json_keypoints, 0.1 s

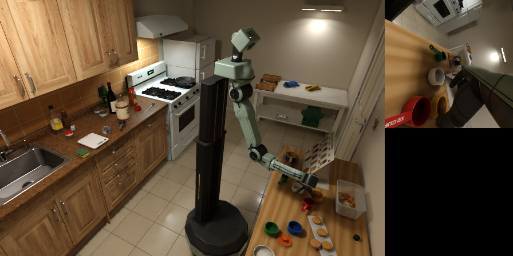R 600 103 968, 39 38 -84, -68 73 1, 56, tips 19 5 149, 19 107 150, 8 52 89, -13 48 80. Base. Camera 721 -1224 2085, -55 66 -52, 76 65 1
{"arm": {"points": [553.2, 57.7, 1069.0, 626.0, 75.6, 968.0, 574.2, 130.8, 968.8], "thumb": [18.9, 4.7, 148.6], "index": [19.0, 106.7, 149.6], "middle": [7.8, 52.2, 89.3], "ring": [-13.4, 48.3, 79.7]}, "base": [0.0, 0.0, 0.000]}

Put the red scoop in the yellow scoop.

{"arm": {"points": [569.4, 32.2, 1058.9, 643.3, 47.6, 958.2, 592.8, 104.1, 958.3], "thumb": [18.9, 4.9, 148.6], "index": [19.0, 107.3, 149.6], "middle": [7.8, 52.2, 89.4], "ring": [-13.4, 48.0, 79.3]}}
